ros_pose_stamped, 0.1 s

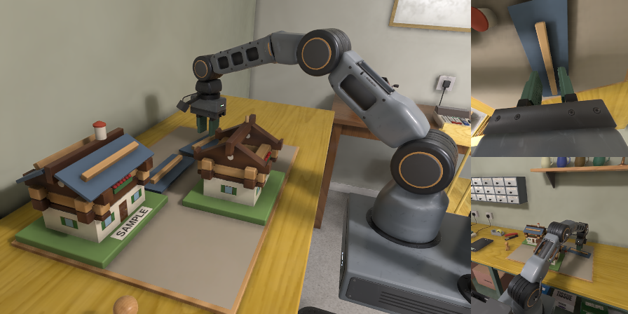R 617 -167 915, 0 0 -100, 98 -20 0, 30. Base. Camera 254 710 1289, 26 -86 -44, -95 -32 6
pose: {position: {x: 0.6173, y: -0.1673, z: 0.9150}, orientation: {x: -0.774, y: -0.633, z: -0.001, w: 0.001}}
gripper: {position: 0.0304}
base: {forward: 0.0000, left: 0.0000, turn_left: 0.000}

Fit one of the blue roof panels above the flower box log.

pose: {position: {x: 0.6182, y: -0.1674, z: 0.9094}, orientation: {x: -0.776, y: -0.631, z: -0.002, w: 0.001}}
